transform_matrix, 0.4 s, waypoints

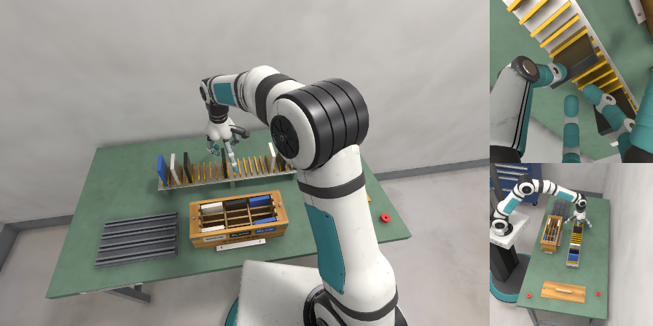R 549 343 213, 0 0 -100, -27 96 0, 28, tips 0 -22 147, 113 -36 129, 13 18 147, -13 18 146, -112 -36 129. Base. Camera 17 198 826, 61 7 -79, 12 -99 0
matrix: -0.964 -0.267 -0.002 0.549 -0.267 0.964 -0.001 0.343 0.002 0.000 -1.000 0.213; gripper: 0.028; thumb: 0.000 -0.022 0.147; index: 0.113 -0.036 0.129; middle: 0.013 0.018 0.147; ring: -0.013 0.018 0.146; little: -0.112 -0.036 0.129
base: 0.000 0.000 0.000

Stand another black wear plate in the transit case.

matrix: -0.963 -0.269 0.000 0.547 -0.269 0.963 0.001 0.342 0.000 0.001 -1.000 0.190; gripper: 0.027; thumb: 0.000 -0.021 0.147; middle: 0.012 0.017 0.147; ring: -0.012 0.018 0.146; little: -0.112 -0.037 0.130
